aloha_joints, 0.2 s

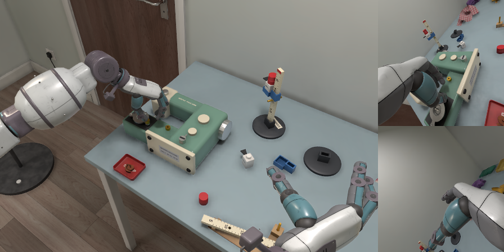R joints 100 37 -32 139 9 -103 126, 710 -155 450, 87 47 -15, 49 -86 13, 119, tips 21 -14 152, 30 130 154, 6 130 155. L joints 118 57 -70 76 97 -66 -23, 895 414 128, 1 -2 -100, -79 61 -2, 26, tips 22 -35 153, 33 -81 154, 9 -81 155. Torso joints 268. Base. Camera 314 -179 931, 55 41 -72, 58 -82 -2
[2.065, 1.000, -1.218, 1.318, 1.687, -1.149, -0.399, 0.22, 0.022, -0.035, 0.153, 0.033, -0.081, 0.154, 0.009, -0.081, 0.155, 1.741, 0.647, -0.561, 2.422, 0.150, -1.797, 2.194, 1.00, 0.021, -0.014, 0.152, 0.030, 0.130, 0.154, 0.006, 0.130, 0.155, 0.268, 0.000, 0.000, 0.000]

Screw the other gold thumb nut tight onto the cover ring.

[2.095, 1.010, -1.277, 1.389, 1.583, -1.089, -0.167, 0.22, 0.022, -0.034, 0.154, 0.033, -0.081, 0.154, 0.009, -0.081, 0.155, 1.746, 0.646, -0.560, 2.421, 0.153, -1.800, 2.192, 1.00, 0.021, -0.014, 0.152, 0.030, 0.130, 0.154, 0.006, 0.130, 0.155, 0.266, 0.000, 0.000, 0.000]
